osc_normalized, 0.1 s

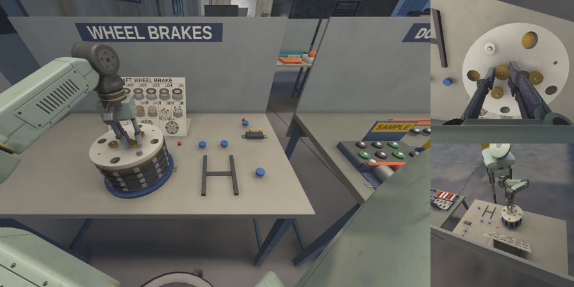R 716 -45 184, 0 0 -100, 38 92 0, 27. Base. Head -34 40. Camera 226 -48 509, 63 -43 -64, -56 -83 0

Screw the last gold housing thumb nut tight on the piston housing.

[0.000, 0.000, 0.000, -0.004, 0.005, -0.038, 0.63, 0.000, 0.000, 0.000, 0.000, 0.000]
